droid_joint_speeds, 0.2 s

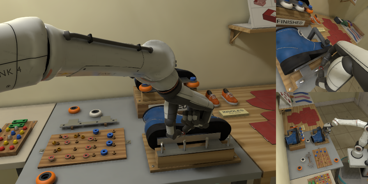R joints 27 -12 118 -27 45 13, 503 -239 121, 0 1 -100, 74 -68 -1, 5, tips 24 47 155, 26 82 157, 9 64 89, -14 61 80, -31 60 73. Torso joints 318. Base. Camera -110 -239 516, 90 20 -38, 19 -98 -5

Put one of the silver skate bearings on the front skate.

[0.02, 0.02, 0.00, 0.02, -0.03, -0.02, 1.00, 0.000, 0.000, 0.000, 0.000, 0.000, 0.000, 0.000, 0.000, 0.000, 0.000, 0.000, 0.000, 0.000, 0.000, 0.000, 0.000, 0.000, 0.000, 0.00]
